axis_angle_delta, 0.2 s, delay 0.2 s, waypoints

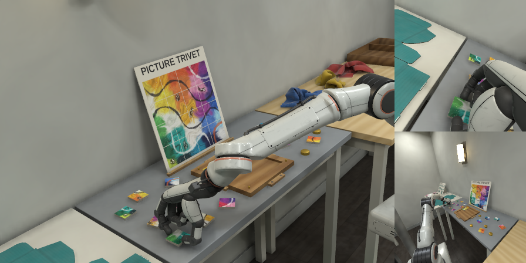R 391 759 827, -3 26 -97, 99 17 1, 24, tips 23 34 154, 24 96 157, 9 62 100, -14 58 89, -30 56 81. Base. Camera -401 1234 1528, 74 -54 -40, -61 -79 -8

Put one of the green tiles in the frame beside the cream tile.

position: 2.9 -7.4 3.0; rotation: 0.63 -0.46 0.63 0.6; gripper: 0.9; thumb: 0.1 0.8 -0.1; index: 0.1 -0.6 -0.2; middle: 0.0 0.1 -0.4; ring: -0.1 0.0 -0.4; little: 0.0 0.1 -0.3
